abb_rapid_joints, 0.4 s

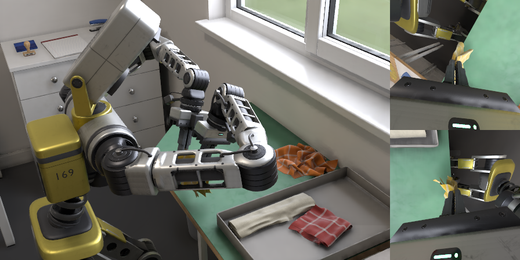R joints 98 40 -87 115 -56 97 158, 292 -113 148, -42 6 -90, -89 -19 41, 4. L joints 108 20 -97 110 129 -72 7, 276 -26 148, -36 -22 -91, 90 19 -40, 4. Torso joints 302. Base. Camera -156 -1078 875, 36 79 -50, 90 -44 -5
T_ROB_R: MoveAbsJ [97.6,39.8,-86.6,114.8,-55.9,97.4,158.1], vmax, fine, tool0;
T_ROB_R: g_MoveTo 3.8;
T_ROB_L: MoveAbsJ [108.3,19.9,-97.0,110.0,129.0,-72.4,6.7], vmax, fine, tool0;
T_ROB_L: g_MoveTo 4.3;
Set_torso [301.8];
Set_base [0.0,0.0,0.0];

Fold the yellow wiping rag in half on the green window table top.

T_ROB_R: MoveAbsJ [99.7,41.5,-92.0,118.0,-49.1,97.3,156.3], vmax, fine, tool0;
T_ROB_R: g_MoveTo 0.0;
T_ROB_L: MoveAbsJ [105.6,19.5,-96.3,114.0,132.5,-66.9,12.2], vmax, fine, tool0;
T_ROB_L: g_MoveTo 6.4;
Set_base [-0.1,0.0,0.0];
